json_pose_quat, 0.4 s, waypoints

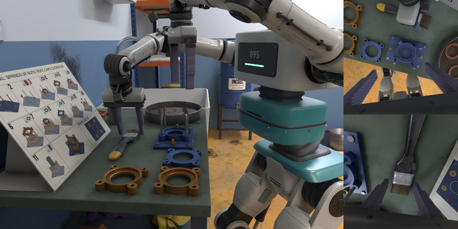R 523 -169 27, -16 -35 -92, 91 -41 0, 66. L 369 -60 203, 0 0 -100, 0 -100 0, 128. Base. Camera 648 726 331, -28 -92 -27, -95 30 -2
{"right": {"position": [0.523, -0.169, 0.027], "rotation": [0.106, 0.823, 0.533, -0.167], "gripper": 0.066}, "left": {"position": [0.369, -0.060, 0.203], "rotation": [0.001, 1.000, 0.000, -0.001], "gripper": 0.128}, "base": [0.000, 0.000, 0.000]}

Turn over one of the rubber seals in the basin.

{"right": {"position": [0.473, -0.227, 0.077], "rotation": [0.104, 0.826, 0.530, -0.163], "gripper": 0.078}, "left": {"position": [0.368, -0.060, 0.204]}}
